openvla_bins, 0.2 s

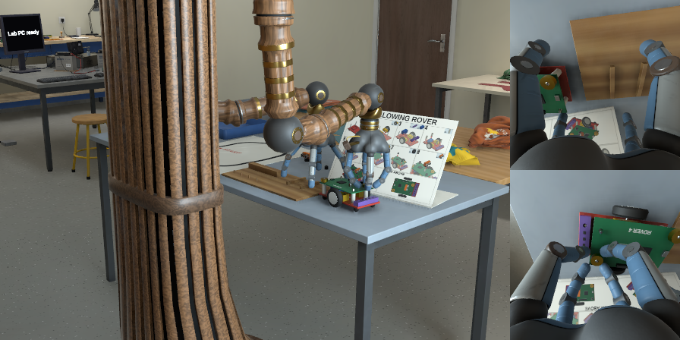R 363 42 2104, 1 96 27, 5 -27 96, 34, tips 0 -27 179, 27 0 179, 0 27 179, -26 0 179. L 209 15 2254, 1 96 27, -98 -5 20, 195, tips 0 110 178, 110 0 178, 0 -110 179, -110 0 178. Base. Camera 1467, -1 -96 -27

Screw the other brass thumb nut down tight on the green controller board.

127 128 130 128 128 128 17 128 136 124 117 128 122 128 117 122 139 128 122 127 129 127 128 128 128 255 128 128 128 128 128 128 128 128 128 128 128 128 128 128 128
